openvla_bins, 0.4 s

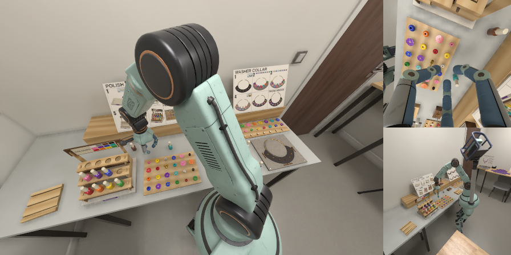R -226 107 676, -1 66 75, -7 -75 66, 29, tips 0 -23 147, 19 11 147, -20 11 146. Base. Head -43 49. Camera 1557, 0 -66 -75

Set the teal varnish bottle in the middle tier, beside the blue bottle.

175 106 190 129 136 138 52 128 128 128 128 128 128 128 128 128 128 128 128 128 128
